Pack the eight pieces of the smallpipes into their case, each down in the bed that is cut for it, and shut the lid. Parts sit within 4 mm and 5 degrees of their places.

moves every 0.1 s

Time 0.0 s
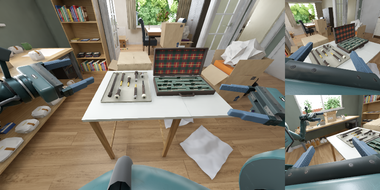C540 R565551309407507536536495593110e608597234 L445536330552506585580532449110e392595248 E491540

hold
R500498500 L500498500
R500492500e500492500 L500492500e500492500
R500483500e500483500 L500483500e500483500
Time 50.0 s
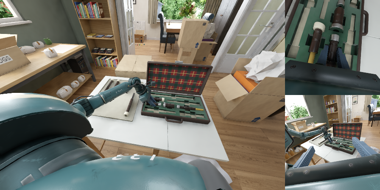C543 R601549250451507587587495549110e586595165 L521627364562578490484500401025e430587320 E530543

R503489517500500500460 L499482500500499500500
R505481529500500500460 L498470501500496500500
R507475539500501500460 L496462500500493501500
R508474546499502500460 L493461499500488501500
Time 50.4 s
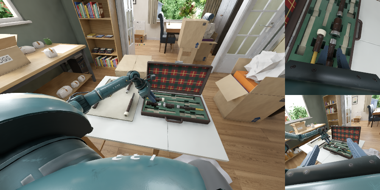C543 R604541264451508587587495549076e598589169 L519613364562578495492500400025e427583322 E530543

R510478549497504499460 L490465498500484500500
R515485553495508497500 L488471496500483500500
R518492551493511497500e536441505 L488477496500483500500e483495494
R515497537494509498500 L491486497500488500500
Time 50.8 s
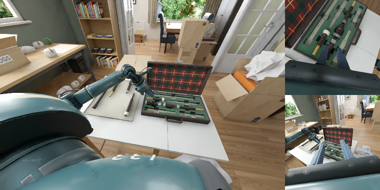C543 R609535285461517591591496540041e616568173 L515601362562578510516500401025e419579320 E530543

R510500521496507498500 L494492498500493500500
R507501513497505499500 L496495498500495500500
R505501512497504499500 L496496498500496500500
R504501513497504499500 L496496498500496500500
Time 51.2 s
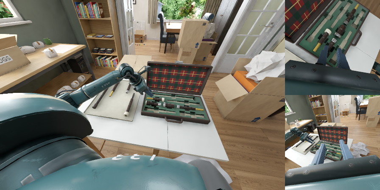C543 R612535292467522592594495534041e620556173 L513599361561578515523500403025e416578319 E530543

R505502512498504499500 L496496499500496500500
R505502512498504499500e504478501 L496495499500496500500
R506501512497504499500e505483505 L495495498500496500500
R507502515496506499500e507498515 L493494497500494500500
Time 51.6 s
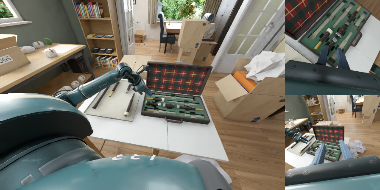C543 R614536297473526593596495529041e622546175 L511597361560578519529500404025e414577319 E530543

R507505519494507499500e509514526 L491492496500491500500
R507506523493508499500 L490489496500490500500
R507508525492510498500 L487488494500489501500
R505513527490512498500 L483484491499486501500
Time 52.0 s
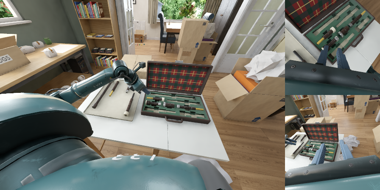C543 R617538307486537592599496516041e626552187 L506591358555578528544500410025e410574317 E530543

R503517527489515499500 L480480488500484500500
R501520523488516499500 L479479485500484500500
R496523518488516500500 L481480485500486500500
R492527514488515501500 L486483488500490500500
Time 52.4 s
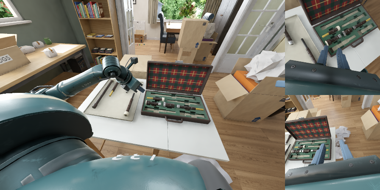C543 R617548316506552585600497494041e628555204 L497583352548578539563500422025e403569315 E530543

R487531510488515502500 L491489492499494501500
R482534505488515502500 L496495496
R476537501488516503500 L499499499500499500500
R471540496488515504500
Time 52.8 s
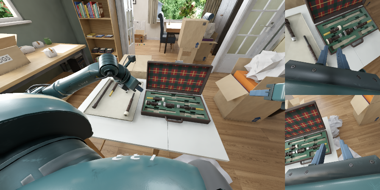C543 R608562318522567571596498472041e626559217 L496581350546579541566500425025e402567315 E530543

R466542492488515504500
R464543489489514505500
R461542488491513505500 L500500500
R460541486491512505500e486515523
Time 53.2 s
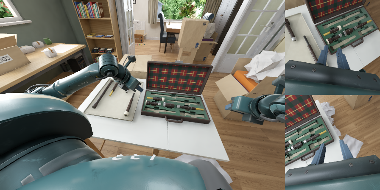C543 R592581313529578555589499454041e621566228 L496581350546579541566500425025e402567315 E530543

R459539485492511505500e489505521
R459538484493510505500e492497521
R460538484493510505500e493494523
R461536484493509505500e491493525
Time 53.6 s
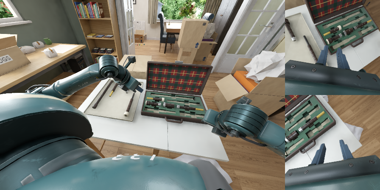C543 R575597307532585542581499441041e617567238 L496582350546579541566500425025e402567315 E530543

R466530486495508505500e491493522
R474523489496505504500e493493517
R484514494497503503500e495494512
R493506497e498497505
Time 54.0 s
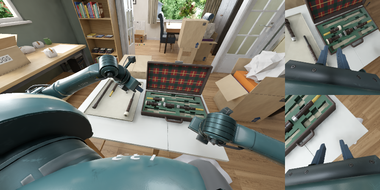C543 R565606303530588536577500436041e614564246 L496581350546579541566500425025e402567315 E530543

hold
R500500500500500500500
hold
B500502502
B499507510
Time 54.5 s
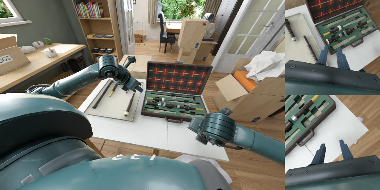C543 R565606303530588536576500436041e613564246 L496581350546579541566500425025e402567315 E530543

B499514523
B498522535
B498528544
B497531549
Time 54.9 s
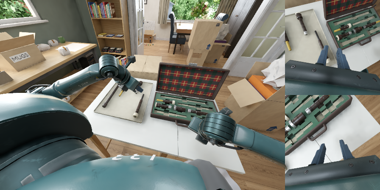C543 R565606303530588536576500436041e613564246 L496582350546579541566500425025e402567315 E530543

B497531551
B497529547
B498525540
B498518529
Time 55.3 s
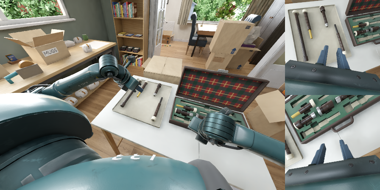C543 R565606303530588536576500436041e612564248 L496582350547579541566500425025e400567314 E530543

B499509516
B502504508
B508507513
B514516527
